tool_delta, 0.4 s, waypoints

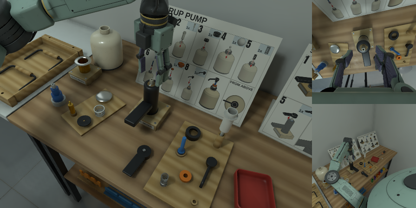R 9 397 493, 0 100 0, 76 -1 -65, 62. Camera 589, 4 73 68, 100 -5 0

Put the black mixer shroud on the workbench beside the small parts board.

R504498542501500501500
